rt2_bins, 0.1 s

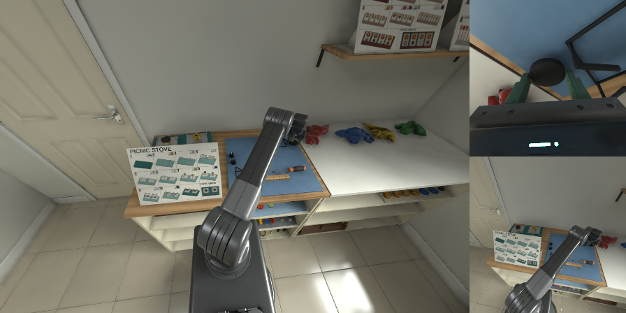R 704 -513 41, 28 -20 -94, 58 82 0, 58. Base. Head -6 46. Camera -86 -12 759, 69 -7 -72, -11 -99 0

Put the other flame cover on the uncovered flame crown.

0 128 132 144 128 128 130 143 128 128 128 128 128
